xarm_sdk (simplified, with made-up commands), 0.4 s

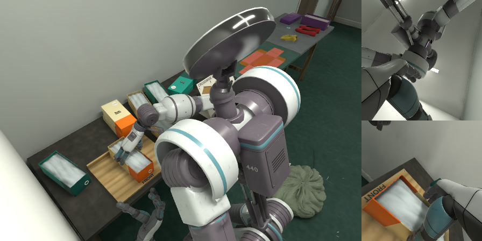R 544 110 96, 27 0 -96, -4 100 -2, 99, tips 27 2 155, 31 123 154, 5 121 154. L 215 306 305, 56 15 82, 60 61 -52, 119, tips 21 14 152, 30 -130 154, 6 -130 154. Base. Camera -184 508 1100, 49 -52 -70, -73 -69 0
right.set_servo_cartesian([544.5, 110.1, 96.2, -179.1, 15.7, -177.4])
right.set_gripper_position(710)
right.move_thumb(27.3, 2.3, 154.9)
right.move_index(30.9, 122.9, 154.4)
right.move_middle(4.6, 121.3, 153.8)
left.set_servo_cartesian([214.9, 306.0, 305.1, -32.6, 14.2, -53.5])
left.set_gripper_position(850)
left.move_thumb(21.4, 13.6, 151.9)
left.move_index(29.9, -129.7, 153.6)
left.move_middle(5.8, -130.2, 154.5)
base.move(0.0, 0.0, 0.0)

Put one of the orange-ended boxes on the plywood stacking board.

right.set_servo_cartesian([544.0, 108.6, 104.7, -179.2, 15.7, -177.4])
right.set_gripper_position(744)
right.move_thumb(27.6, -2.1, 154.8)
right.move_index(30.9, 124.3, 154.3)
right.move_middle(4.4, 125.1, 153.8)
left.set_servo_cartesian([215.1, 305.9, 305.1, -32.6, 14.2, -53.5])
left.move_thumb(21.3, 13.5, 151.9)
left.move_index(29.9, -129.5, 153.6)
left.move_middle(5.8, -130.1, 154.5)
